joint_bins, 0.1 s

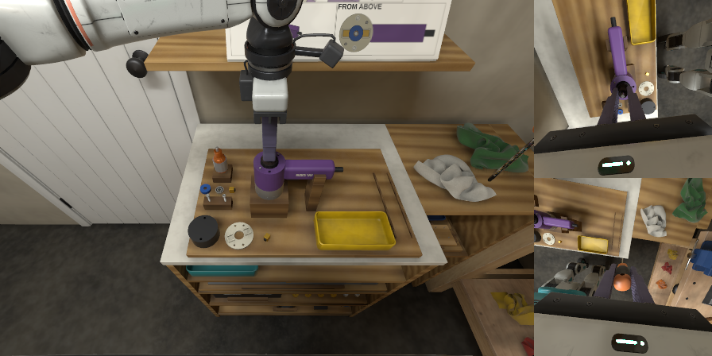R joints 127 64 -96 96 110 -115 -145, 404 -373 391, 0 0 -100, 0 -100 0, 33. L joints 100 8 -95 77 100 -89 -22, 488 -4 214, 0 0 -100, -100 0 0, 19. Torso joints 400. Base. Head 0 52. Camera 145 0 562, 62 0 -79, 0 -100 0

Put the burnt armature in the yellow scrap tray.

128 128 128 128 128 128 128 0 133 128 131 126 132 123 127 0 128 128 128 128 128 128
